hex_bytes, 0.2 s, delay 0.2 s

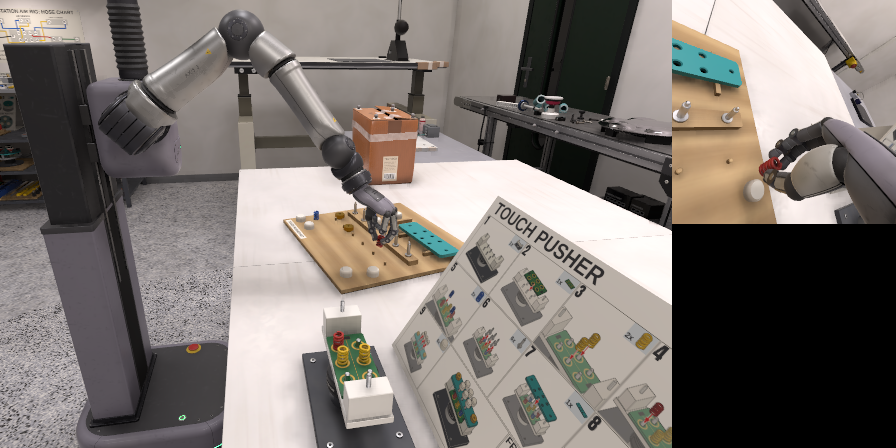R 100 388 838, 1 100 0, 87 0 -49, 9, tips 12 29 104, 21 51 106, 5 49 104, -8 35 49. Base. Camera 1220, 1 39 92, 100 -2 0

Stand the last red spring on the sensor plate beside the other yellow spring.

5ED8E37AE80480580DFFF7F87DE809800800800800800800800800800800800800
